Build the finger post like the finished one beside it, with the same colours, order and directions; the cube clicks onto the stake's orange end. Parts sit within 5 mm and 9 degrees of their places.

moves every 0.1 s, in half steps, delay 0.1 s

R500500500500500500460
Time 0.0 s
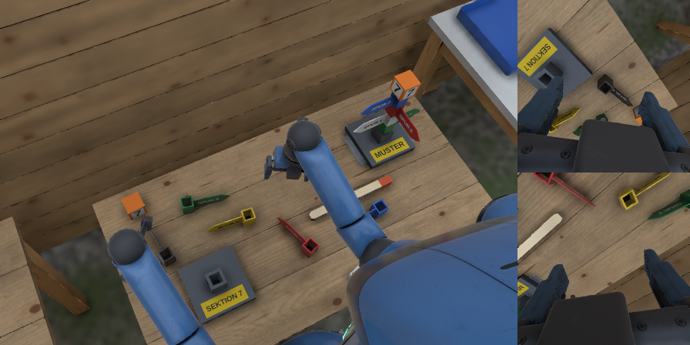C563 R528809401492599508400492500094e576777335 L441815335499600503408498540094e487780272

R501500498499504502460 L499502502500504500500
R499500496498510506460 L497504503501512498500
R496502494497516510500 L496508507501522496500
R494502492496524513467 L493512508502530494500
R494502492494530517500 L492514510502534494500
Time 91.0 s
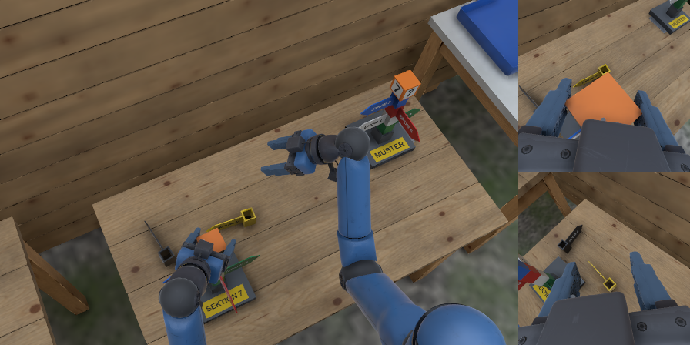C563 R514782399426564518523500597062e569799331 L484791351525563574595500468075e478813255

L499526498
L500526500
L500528500
L500528500
L500526500
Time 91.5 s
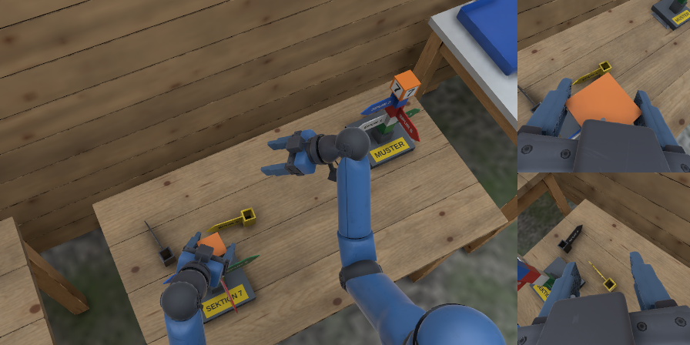C563 R514782399426564518523500597062e569799331 L484799351525563573595500468075e479815250

L500522500
L500518502
L501522504500500500500
L500530506
L500536506
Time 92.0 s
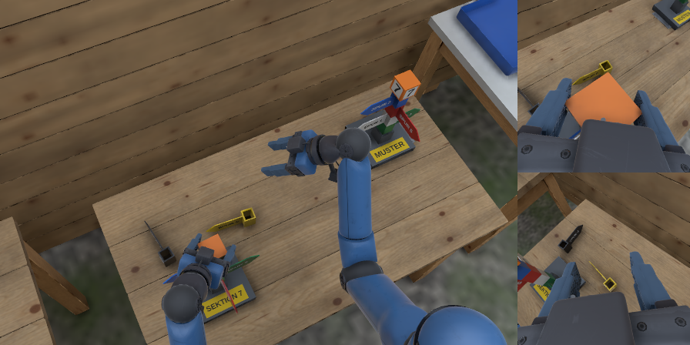C563 R514782399426564518523499597062e569799331 L484802351525562575595500468075e480815247

L498536508
L498534508
L499524504
L498510500
L498500500
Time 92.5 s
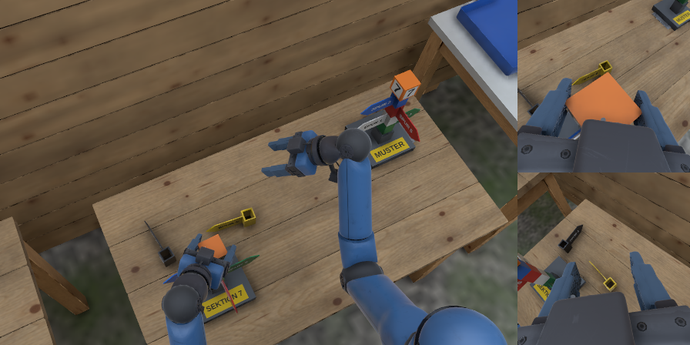C563 R514782399426564518523500597062e569799331 L484802351525562575595500469075e480816246

L499490498
hold
hold
L501496496
hold
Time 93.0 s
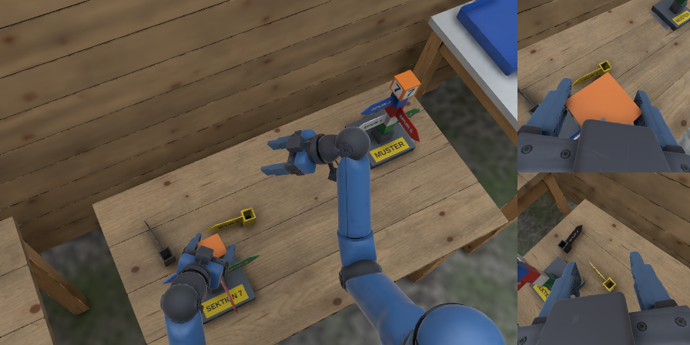C563 R514782399426564518523500597062e569799331 L484801351525562574595500468075e480816247

hold
L499504498
L499508498498500501519
L499508498
hold
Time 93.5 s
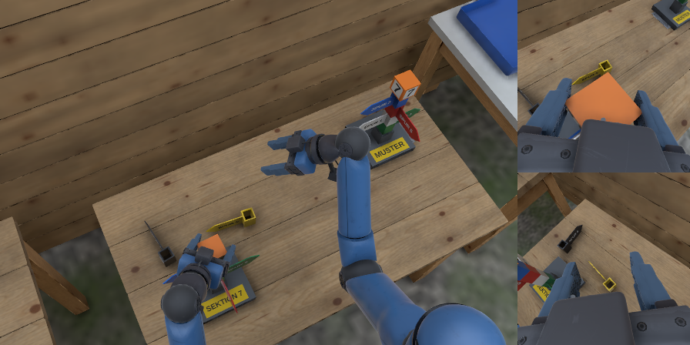C563 R514782399426564518523500597062e569799331 L484802351525562574595500468075e480816247

hold
hold
hold
L502500500
hold
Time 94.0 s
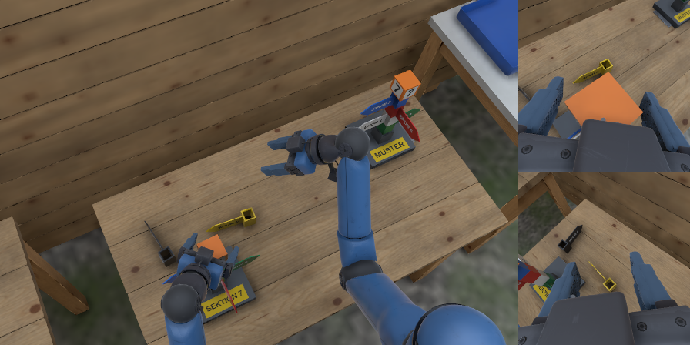C563 R514782399426564518523500597062e569799331 L484802351525563574595500468094e480816247

hold
hold
L497490489
L492480475
L485468459
L480464448500502500500
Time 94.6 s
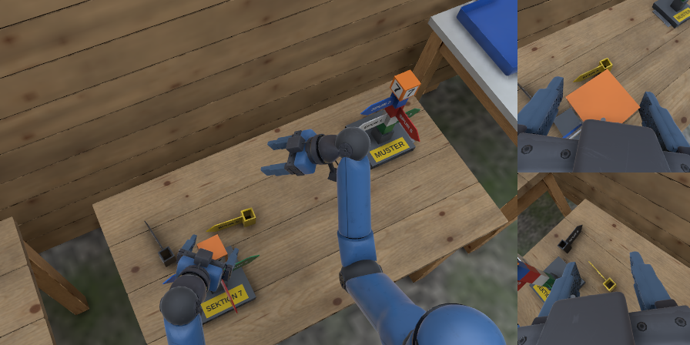C563 R514782399426564518523500597062e569799331 L483800349524563574595500468094e480816246

L465492444500504500500
L449526442
L432534444
L423528446
L424528442
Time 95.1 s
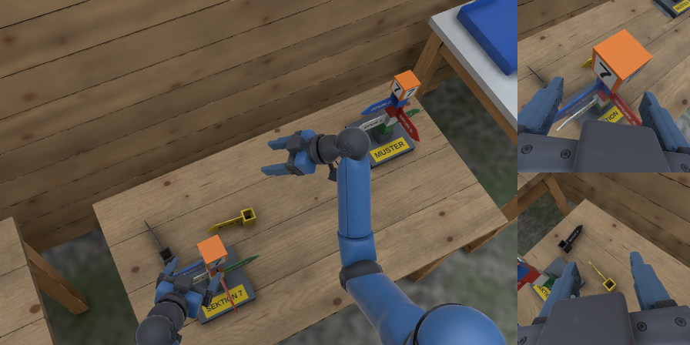C563 R514782399426564518523500597062e569799331 L471800333526563573594500467094e480817236

L427530436
L430524433498498500500
L433520430
L444512428500498500500
L457506432
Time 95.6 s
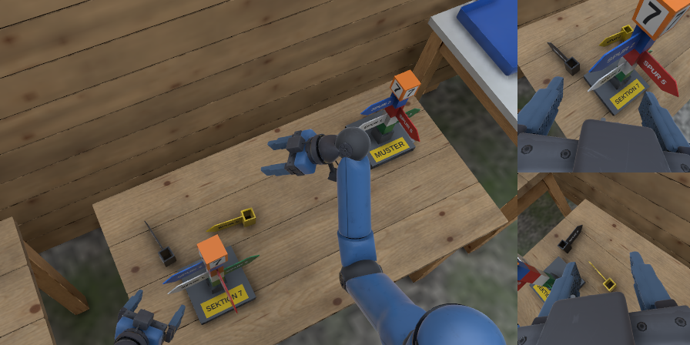C563 R514782399426564518523500597062e569799331 L452807315526563573594499467094e483817229

L472500446
L486498464
L494498482
hold
L500498500
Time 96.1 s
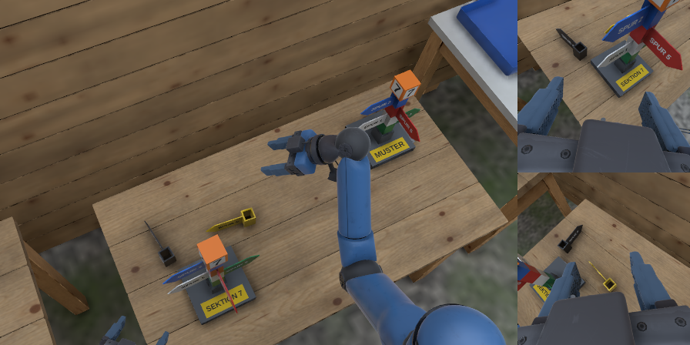C563 R514782399426564518523500597062e569799331 L445807303525563574595500468094e486817227

hold
hold
hold
hold
hold
